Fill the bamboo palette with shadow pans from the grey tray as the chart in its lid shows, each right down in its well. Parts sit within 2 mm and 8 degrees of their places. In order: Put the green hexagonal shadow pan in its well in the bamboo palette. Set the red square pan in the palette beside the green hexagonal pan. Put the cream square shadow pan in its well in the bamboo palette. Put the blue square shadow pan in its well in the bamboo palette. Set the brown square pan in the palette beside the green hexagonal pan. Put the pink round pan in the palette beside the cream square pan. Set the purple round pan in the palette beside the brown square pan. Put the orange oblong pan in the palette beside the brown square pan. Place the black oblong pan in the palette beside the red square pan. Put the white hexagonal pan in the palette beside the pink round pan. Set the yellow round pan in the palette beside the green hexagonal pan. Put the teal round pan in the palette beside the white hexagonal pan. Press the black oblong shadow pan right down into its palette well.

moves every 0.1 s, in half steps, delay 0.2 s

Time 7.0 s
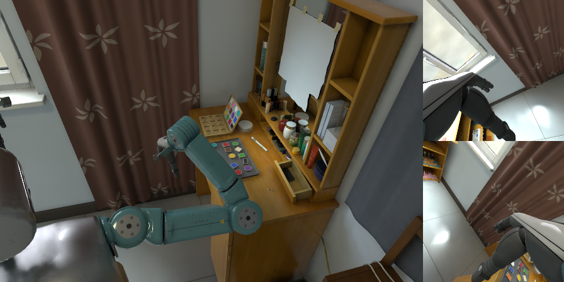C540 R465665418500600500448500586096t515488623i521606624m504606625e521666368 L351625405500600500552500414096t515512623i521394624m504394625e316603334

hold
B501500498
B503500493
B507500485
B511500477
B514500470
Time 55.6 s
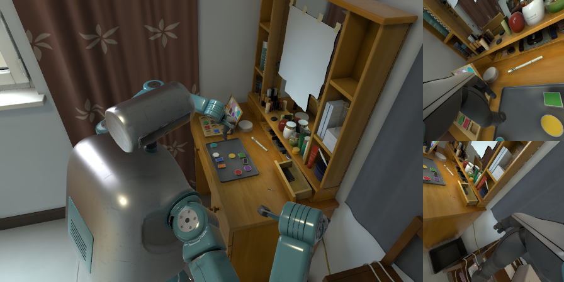C540 R560665348500600500576500565096t515488623i521606624m504606625e520666284 L522706503500600500445501417022t515479624i515428625m507456574e444655514

L551504403500518500500e569502459
L550506406500518500500e566504456
L547514411500516500500e560508455
L540522418500516500500e554512454
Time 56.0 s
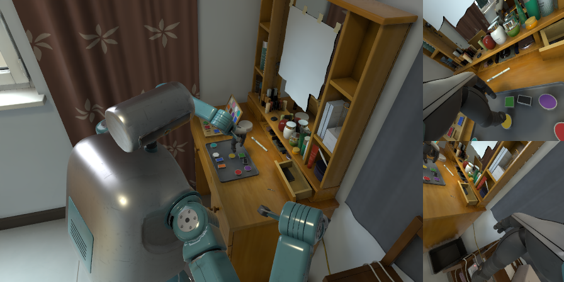C540 R560665348500600500576500565096t515488623i521606624m504606625e520666284 L532706482500600500434500425022t515479624i515428625m507456574e458655505

L528524439498512500500
L517522464498508500500
L507514484
hold
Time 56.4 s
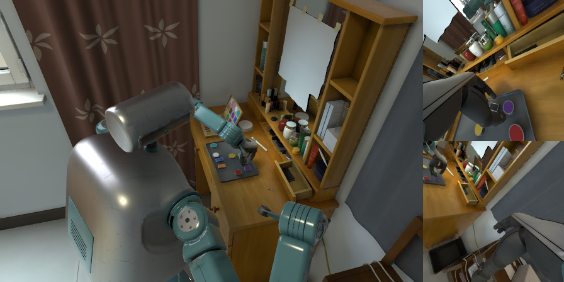C540 R560665348500600500576500565096t515488623i521606624m504606625e520666284 L540711467499600500427500432022t515479624i515428625m507456574e467658498

hold
hold
L498512500
L498524500
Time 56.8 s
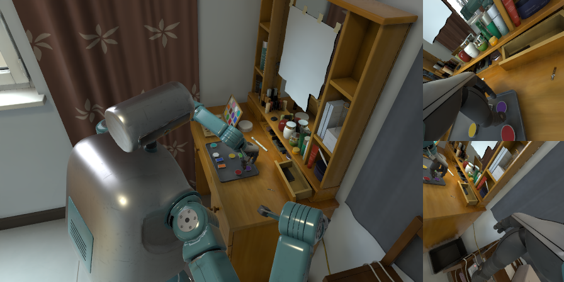C540 R560665348500600500576500565096t515488623i521606624m504606625e520666284 L540712465500600500426500432022t515479624i515428625m507456574e467659497

L498524502
L500516502
L500510500
hold
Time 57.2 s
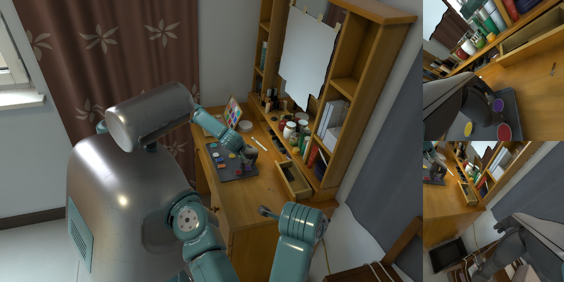C540 R560665348500600500576500565096t515488623i521606624m504606625e520666284 L540716466499600500426499432022t515479624i515428625m507456574e467661498

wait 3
Lt500495500i500505500
hold
hold
Lt500496500i500505500
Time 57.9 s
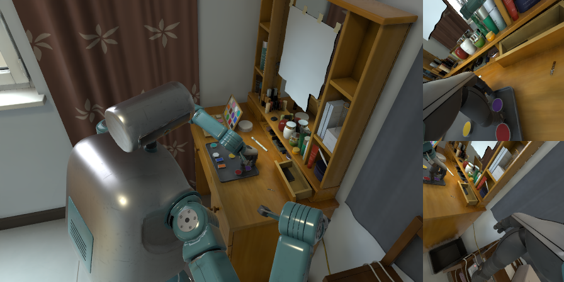C540 R560665348500600500576500565096t515488623i521606624m504606625e520666284 L540717466500600500426500432018t515476624i515430625m507456574e467661497

Li500505500
Lt500501500i500501500
Lt500496499i500505498
Lt500492498i501508497m500500497
Lt501490498i501510498
Lm500500497
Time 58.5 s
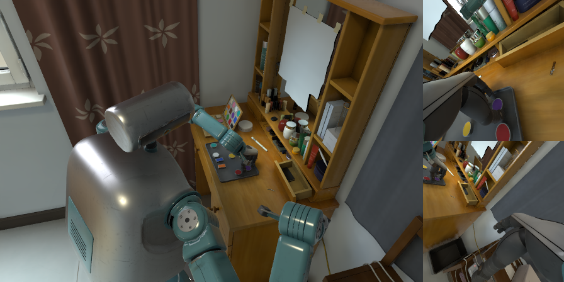C540 R560665348500600500576500565096t515488623i521606624m504606625e520666284 L540717466500600500426500432015t515474624i515433625m507456574e467661497

L500492500t501490498m500500497
L500478502m500500497
L492464518500508498500m500500497
L477456548500522500500
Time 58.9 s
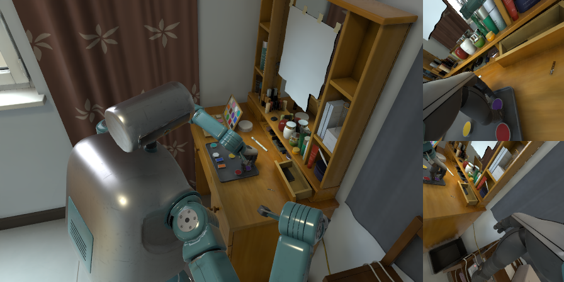C540 R560665348500600500576500565096t515488623i521606624m504606625e520666284 L540716466500600500426499432014t515473624i515434625m507456569e466660498

L465458577500532500500m500500497e422470565
L456472591500538500500e402476569
L453486598500540500500m500500497e392490561
L452494602500540500500e390498551
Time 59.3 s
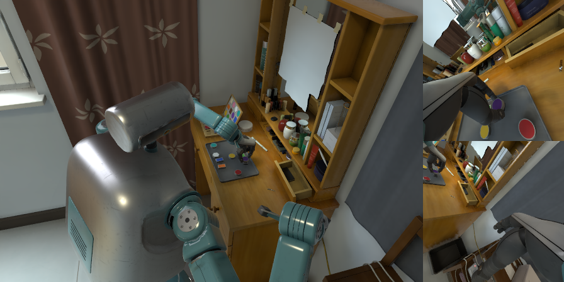C540 R560665348500600500576500565096t515488623i521606624m504606625e520666284 L535707477500600500416500446014t515473624i515434626m507456566e452655510

L450496602500540500500
L450500602500540500500i502509497m500499499
L452500602500540500500
L452502602500540500500
